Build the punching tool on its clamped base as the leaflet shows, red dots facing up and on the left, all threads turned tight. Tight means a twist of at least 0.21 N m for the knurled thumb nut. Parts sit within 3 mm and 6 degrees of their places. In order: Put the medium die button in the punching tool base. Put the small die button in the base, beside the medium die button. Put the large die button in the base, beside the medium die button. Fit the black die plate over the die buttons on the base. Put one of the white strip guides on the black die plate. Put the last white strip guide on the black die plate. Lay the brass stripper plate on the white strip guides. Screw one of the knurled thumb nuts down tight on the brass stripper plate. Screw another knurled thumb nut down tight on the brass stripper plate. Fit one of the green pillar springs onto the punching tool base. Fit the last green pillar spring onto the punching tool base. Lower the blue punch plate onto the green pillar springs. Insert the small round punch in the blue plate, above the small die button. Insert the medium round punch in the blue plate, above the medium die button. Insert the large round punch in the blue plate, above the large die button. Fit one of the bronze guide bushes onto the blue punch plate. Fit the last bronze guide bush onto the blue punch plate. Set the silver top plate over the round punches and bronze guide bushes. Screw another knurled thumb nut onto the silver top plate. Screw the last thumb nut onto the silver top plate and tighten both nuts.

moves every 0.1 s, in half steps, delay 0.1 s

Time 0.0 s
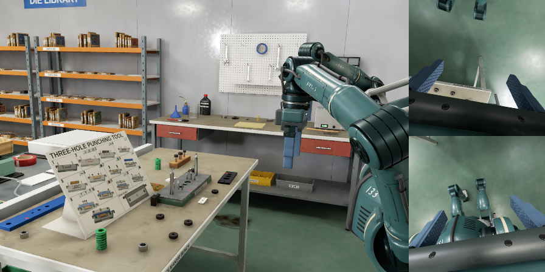C512 R582544529501600500538500592110e644519558 L554555459500600501461501408110e570525390

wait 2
L494502502501500502500
L488504507504498505500
L479506512508498510500
L470506516509498514500
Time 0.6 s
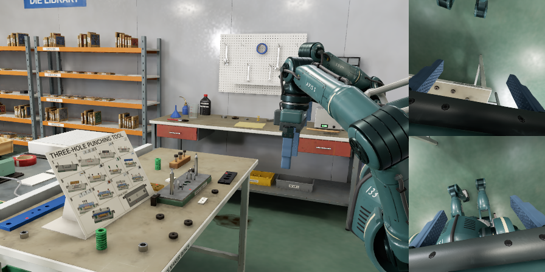C512 R582544529501600500538500592110e644519558 L552555460498600502462501408110e570525390

L462506519512498519500
L454506524515498522500
L447504529517500528500
L437500532520500531500
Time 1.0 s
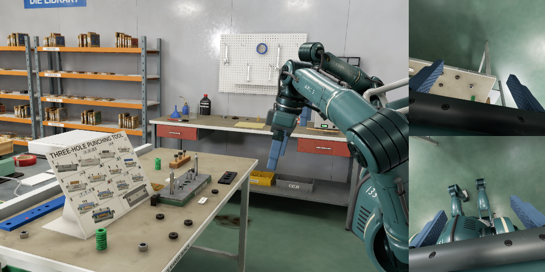C512 R582544529501600500538500592110e644519558 L544557465484598511462505407110e569526389

L432494535522502535500
L427488539524504540500
L426480541525508544500
L429470544526512546500
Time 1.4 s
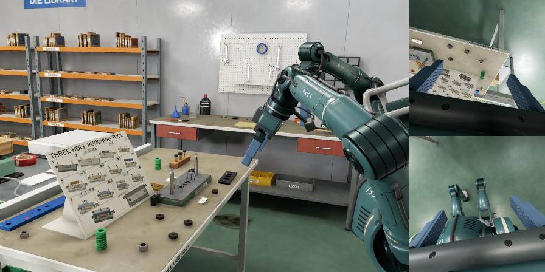C512 R582544529501600500538500592110e644519558 L529555473459587527459509409110e567528388

L432460547527516549500e494512485
L438450551529520553500e496512484
L449440552528526558500
L467434553525530559500
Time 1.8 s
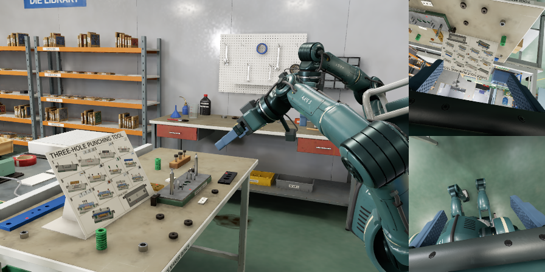C512 R582544529501600500538500592110e644519558 L515546482437561548445508417110e565531385

L486430554523536562500
L509430557522542562500e491518482
L531434554520548563500e493518481
L555438550516550565500e493518481
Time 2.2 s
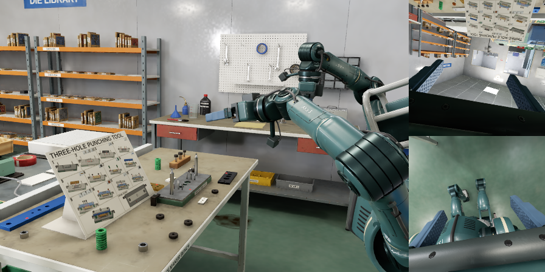C512 R582544529501600500538500592110e644519558 L514532494435522573425491435110e563535382

L573442539513552563500e492522479
L581442523512554564500e498520477
L588446505509552563500e501520474
L594462494503552563500
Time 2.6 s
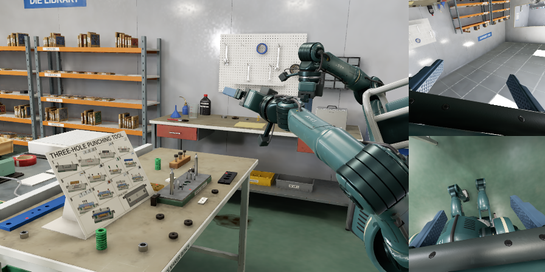C512 R582544529501600500538500592110e644519558 L528519501464490593417458463110e562538378

L597486485496552562500
L594514477489550560500e503522475
L589538468482548558500e500526477
L575564461475544557500e502524476
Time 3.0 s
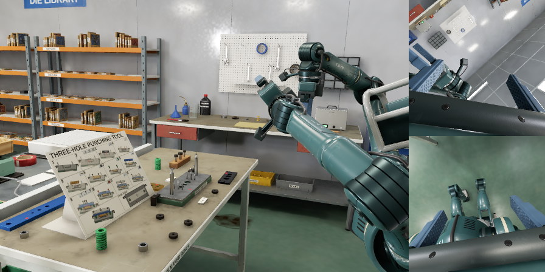C512 R582544529501600500538500592110e644519558 L549518497505488599436423494110e564542372

L561582453469540554500e505518479
L548598445462538553500e505518479
L530608437456532549500e506518481
L512612429453526546500e506518481
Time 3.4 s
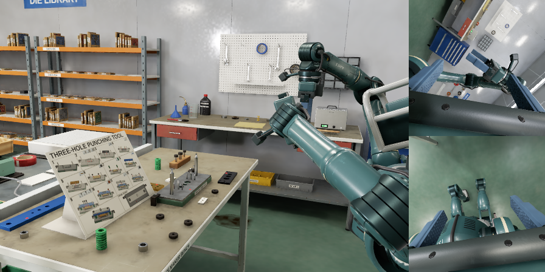C512 R582544529501600500538500592110e644519558 L561536487532519593473408528110e564547367

L495614420450524543500e504518481
L481608415448518539500e504518483
L470602409447512535500e505516485
L464590405448508533500e506514487
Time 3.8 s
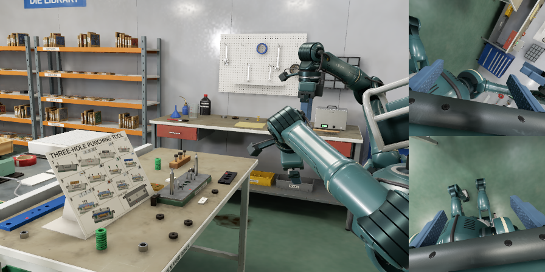C512 R582544529501600500538500592110e644519558 L559560470532559574506421561110e565551363

L459578404449506528500e504514488
L455568404450502526500e503514490
L456556406451498523500e503512490
L459544409455496522500
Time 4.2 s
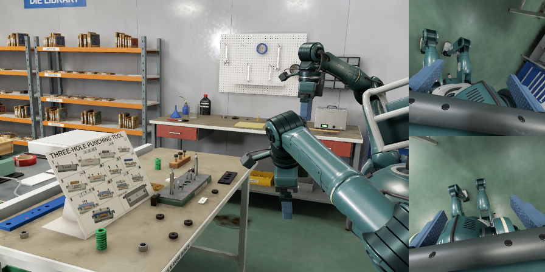C512 R582544529501600500538500592110e644519558 L550576450520586547521450584110e566555360

L461534414458494518500
L466526421463494514500
L470518428468492512500
L476512436471492509500
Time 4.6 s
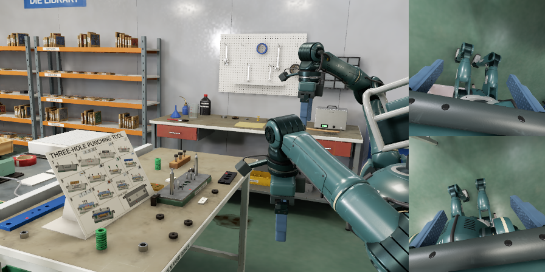C512 R582544529501600500538500592110e644519558 L543583432507598520521479595110e567557358

L481508445475492507500
L485506456479494506500
L490504468485496506500
L491502478489496504500
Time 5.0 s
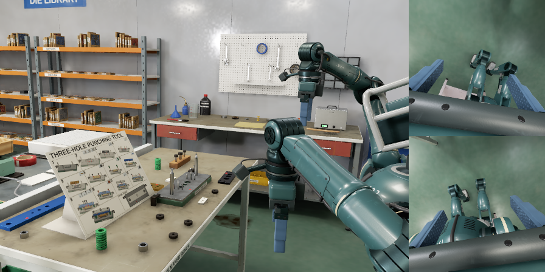C512 R582544529501600500538500592110e644519558 L539585421501600504517496599110e568559357

L495500487
hold
hold
hold
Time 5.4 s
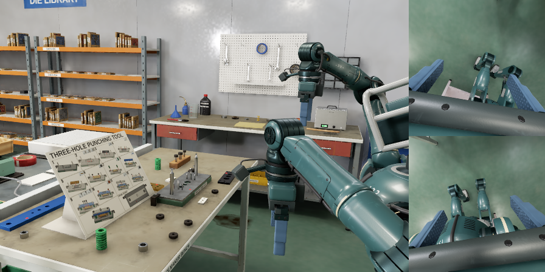C512 R582544529501600500538500592110e644519558 L538585419500600500515499599110e568559356

R500498500 L500498500
R500490500e500492500 L500490500e498492501
R500480500e500480500 L500480500e498482501
R500470500e500470500 L501470502498500501500e498470501
R500462500e500462500 L500462500e498462501
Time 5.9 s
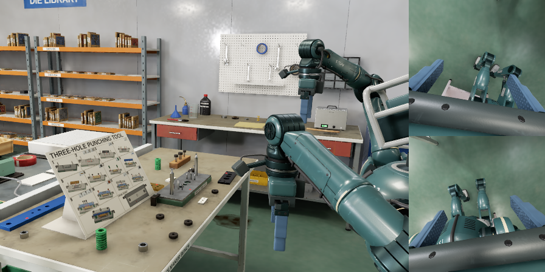C512 R582541529501600500538500592110e644517558 L538582419500600500515500599110e568557357

R500452500e499456498 L500452500e501454502
R500446500e497454497 L500446500e501450502
R500450500e497456499 L500450500e501454502
R500458500e500458500 L500456500e500458500
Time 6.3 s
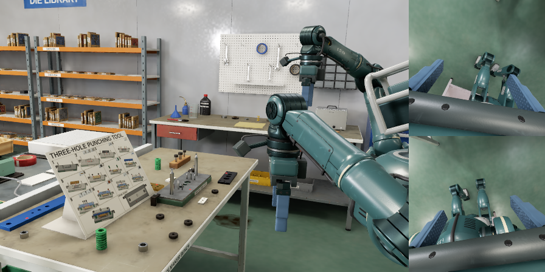C512 R582530529501600500538500592110e643508558 L538571419500600500515500599110e568548357

R500460500e500458500 L500460500e502460499
R500456500e500458500 L500458500e502458499
R500458500e500458500 L500460500e500460500
R500458500e500458500 L500458500e500458500
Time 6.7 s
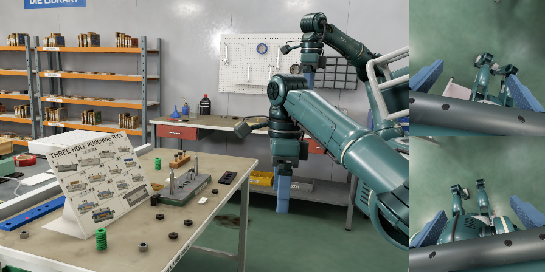C512 R582521529501600500538500592110e643499557 L538563419500600500515500599110e568539357

R500460500e500458500 L500458500e500458500
R500462500e501458502 L500460500e500460500
R500460500e501456502 L500458500e500458500
R500456500e500456500 L500456500e502456499
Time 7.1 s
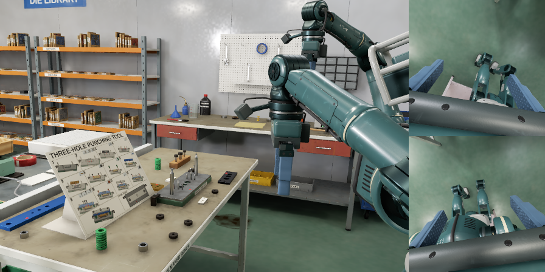C512 R582513529501600500538500592110e643491558 L538554419500600500515500599110e568530357

R500454500e499456498 L500456500e502456499
R500454500e499456498 L500456500e500458500
R500458500e500458500 L500458500e500458500
R500460500e501458502 L500460500e500460500
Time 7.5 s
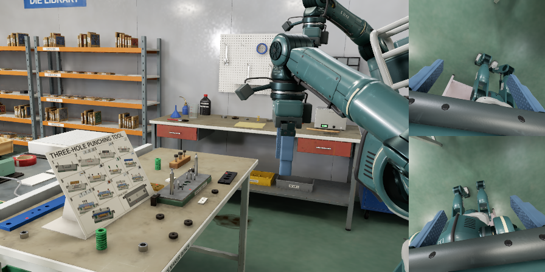C512 R582504529501600500538500592110e643481557 L538545419500600500515500599110e568521357

R500458500e501458502 L500458500e500458500
R500458500e500458500 L500458500e500458500
R500458500e500458500 L500458500e500458500
R500460500e500458500 L500460500e500458500
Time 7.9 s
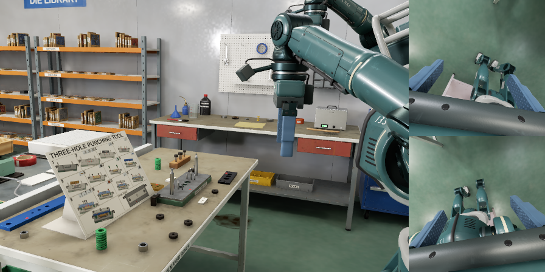C512 R582495529501600500538500592110e643473558 L538536419500600500515500599110e568512357

R500462500e501458502 L500462500e501460497
R500468500e503458503 L500468500e501462497
R500478500e503468503 L500478500e501472497
R500488500e501484502 L500488500
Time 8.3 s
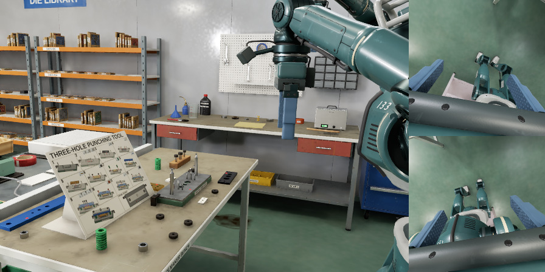C512 R582487529501600500538500592110e643464558 L538528419500600500515500599110e568504357

hold
hold
hold
B505500498
B513499495
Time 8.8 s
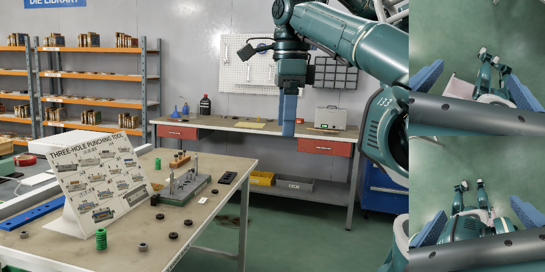C512 R582487529501600500538500592110e643462558 L538528419500600500515500599110e568502357

B523498492
B531497489
B539496486
B546495483
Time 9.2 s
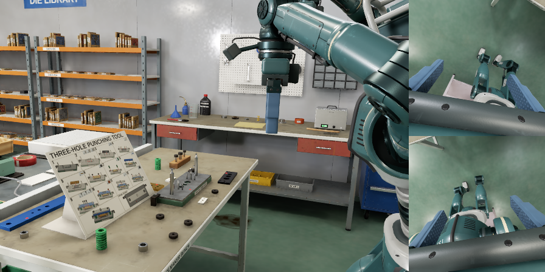C512 R576487534500600500540500592110e638462562 L530528425500600500518500598110e558502362

B553495481
B559494478
B563494477
B567493475
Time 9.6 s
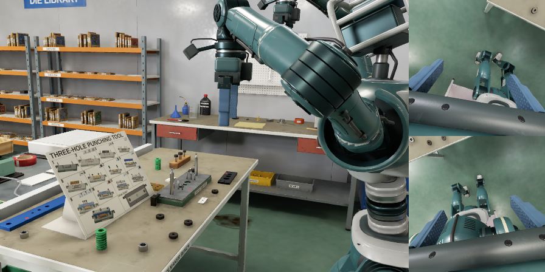C512 R561487548500600500545500589110e625462572 L509528442500600500523500597110e534502378

B570493474
B571492474
B572492474
B571493474
